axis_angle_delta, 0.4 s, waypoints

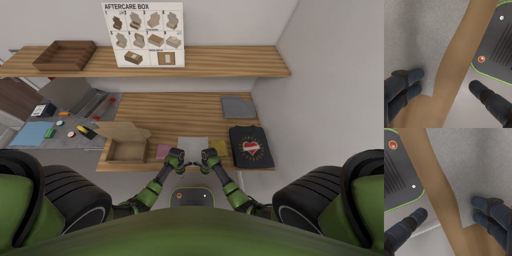R 310 -93 10, 17 -4 -98, 95 -24 18, 57, tips 0 -35 146, 12 38 146, -12 39 146. L 310 84 9, 17 4 -98, -96 -23 -18, 58, tips 0 36 145, 12 -38 146, -12 -41 146. Base. Head 0 60. Camera 98 0 975, 50 0 -87, 0 -100 0

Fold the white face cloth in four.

right position: -1.1 -0.3 -0.9; rotation: -0.25 -0.97 0.02 14.8; gripper: 4.1; thumb: 0.0 0.8 0.0; index: 0.0 -0.6 0.0; middle: 0.0 -1.3 0.0
left position: -1.1 0.3 -0.8; rotation: 0.24 -0.97 0.03 15.1; gripper: 4.1; thumb: 0.0 -0.7 0.0; index: 0.0 1.2 0.0; middle: 0.0 1.5 0.0
base: 0.0 0.0 0.0
head: -0.1 0.0
